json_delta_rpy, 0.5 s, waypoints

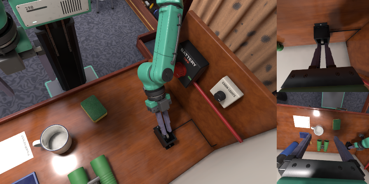R 423 -149 1185, 0 0 -100, 0 100 0, 80. L 640 170 925, 74 0 -68, 0 100 0, 12. Camera 704 -94 1576, -34 34 -88, 51 85 13

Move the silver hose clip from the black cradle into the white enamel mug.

{"right": {"position": {"x": -0.2, "y": 0.1, "z": 0.1}, "rotation": {"roll": 0.0, "pitch": -0.1, "yaw": 0.0}}, "left": {"position": {"x": 9.3, "y": -0.9, "z": -21.1}, "rotation": {"roll": 0.0, "pitch": -0.4, "yaw": 0.0}}}
